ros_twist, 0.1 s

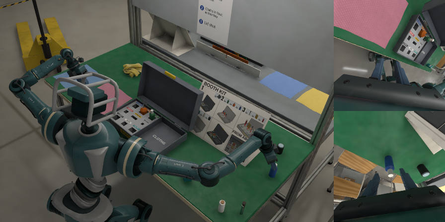R 415 -746 902, 24 -34 -91, 82 57 0, 56. L 392 330 993, 0 -47 -88, 1 -88 47, 30. Base. Camera -728 -761 2094, 68 35 -65, 46 -89 1

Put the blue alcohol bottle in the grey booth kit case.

right_twist: {linear: {x: 0.021, y: -0.016, z: -0.065}, angular: {x: 0.00, y: 0.00, z: 0.00}}
right_gripper: {position: 0.056}
left_twist: {linear: {x: 0.000, y: 0.000, z: 0.000}, angular: {x: 0.00, y: 0.00, z: 0.00}}
left_gripper: {position: 0.030}
cmd_vel: {linear: {x: 0.000, y: 0.000}, angular: {z: 0.00}}
